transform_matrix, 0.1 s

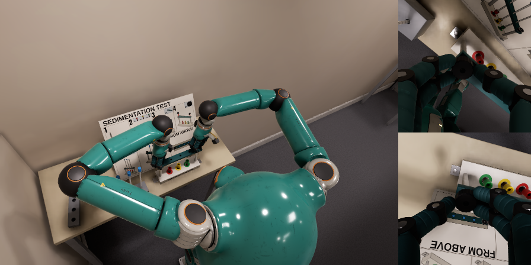R 371 38 1006, 0 0 -100, -41 91 0, 19, tips 0 -19 146, 12 18 147, -12 18 146. L 346 220 1006, 0 0 -100, 75 -66 0, 20, tips 0 19 145, 12 -18 147, -12 -18 147. Base. Camera -137 381 1888, 52 -33 -79, -37 -92 14
right matrix: -0.910 -0.414 -0.001 0.371 -0.414 0.910 0.001 0.038 0.001 0.001 -1.000 1.006; gripper: 0.019; thumb: 0.000 -0.019 0.146; index: 0.012 0.018 0.147; middle: -0.012 0.018 0.146
left matrix: 0.660 0.751 -0.002 0.346 0.751 -0.660 0.000 0.220 -0.001 -0.001 -1.000 1.006; gripper: 0.020; thumb: 0.000 0.019 0.145; index: 0.012 -0.018 0.147; middle: -0.012 -0.018 0.147
base: 0.000 0.000 0.000

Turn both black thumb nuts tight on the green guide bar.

right matrix: -0.910 -0.414 0.000 0.371 -0.414 0.910 0.000 0.038 0.000 0.000 -1.000 1.006; gripper: 0.004; thumb: 0.000 -0.016 0.145; index: 0.012 0.014 0.147; middle: -0.012 0.017 0.146
left matrix: 0.662 0.750 -0.002 0.346 0.750 -0.662 0.000 0.219 -0.001 -0.002 -1.000 1.006; gripper: 0.005; thumb: 0.000 0.017 0.144; index: 0.012 -0.015 0.146; middle: -0.012 -0.013 0.145
